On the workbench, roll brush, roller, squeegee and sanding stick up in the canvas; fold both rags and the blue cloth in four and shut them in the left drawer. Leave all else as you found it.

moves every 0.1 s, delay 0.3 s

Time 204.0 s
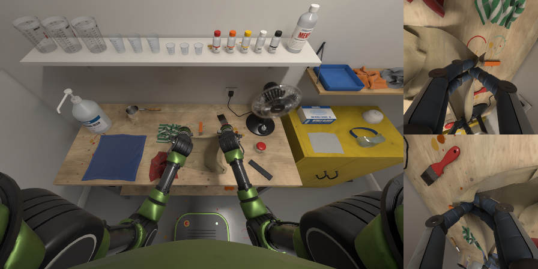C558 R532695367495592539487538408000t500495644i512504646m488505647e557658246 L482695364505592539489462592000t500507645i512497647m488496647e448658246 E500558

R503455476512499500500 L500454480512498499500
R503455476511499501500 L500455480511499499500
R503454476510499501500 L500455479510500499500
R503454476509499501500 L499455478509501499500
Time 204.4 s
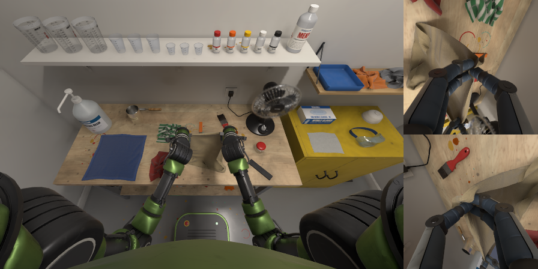C558 R533679360495585552487551415000t500495644i512504647m488505647e561658236 L481679358505585553487448585000t500507645i512497647m488496647e444658238 E500558

R503455476509499501500 L499455477508501498500
R503459479508499501500 L499459479508501498500
R502464482507499501500 L499465481507501499500
R502472486505500501500 L500473485505501500500
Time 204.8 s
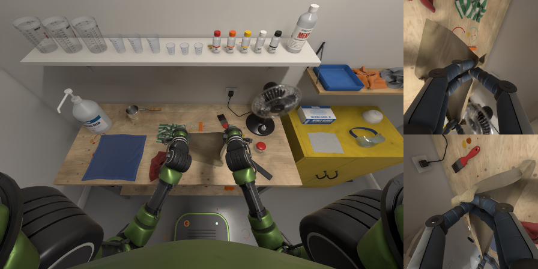C558 R534663352493578562487561422000t500495644i512504647m488505647e565656226 L482663351506578563486438577000t500507645i512497647m488496647e439657232 E500558

R502479489504500501500 L499481489503500500500
R502488494 L499489493502500500500
L499495497
hold
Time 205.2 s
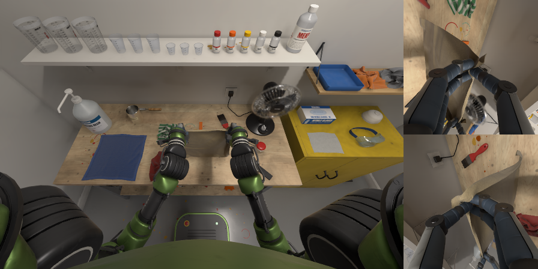C558 R535650346491572569487568428000t500495644i512504647m488505647e568654221 L482650345508572569486432572000t500507645i512497647m488496647e435656228 E500558

hold
hold
hold
hold
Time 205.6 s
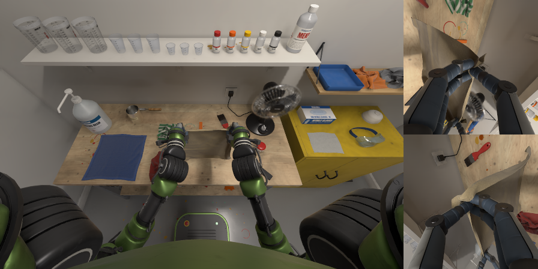C558 R535646344491570570487569429000t500495644i512504647m488505647e568654220 L482647343508570570486431571000t500507645i512497647m488496647e434656228 E500558

hold
hold
hold
hold
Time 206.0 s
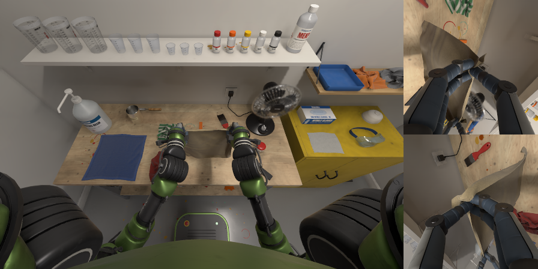C558 R535646344491570570487569429000t500495644i512504647m488505647e568654220 L482647343508570571486431571000t500507645i512497647m488496647e435656227 E500558

hold
hold
hold
hold
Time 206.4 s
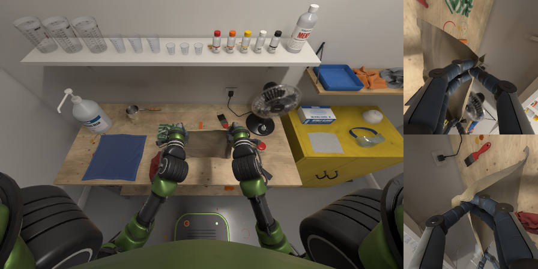C558 R535646344491570570487569429000t500495644i512504647m488505647e568654220 L482647343508570571486431571000t500507645i512497647m488496647e434656227 E500558

hold
hold
hold
hold
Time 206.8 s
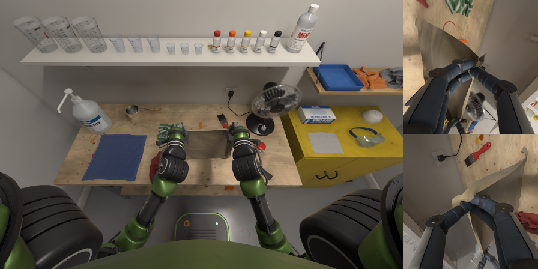C558 R535646344491570570487569429000t500495644i512504647m488505647e568654220 L482647343508570571486431571000t500507645i512497647m488496647e435656227 E500558

hold
hold
hold
hold
